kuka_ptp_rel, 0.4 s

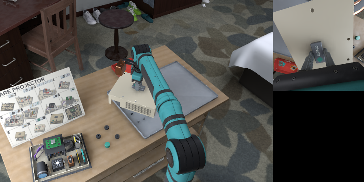R joints 41 -3 96 0 87 -54, 487 -369 229, 0 -1 -100, -22 98 0, 31. Camera -11 498 1216, 35 -60 -72, -83 -55 6

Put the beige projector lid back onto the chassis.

PTP_REL {A1 -9.89, A2 -2.32, A3 0.34, A4 -0.33, A5 2.12, A6 1.60}
GRIP(19.6)
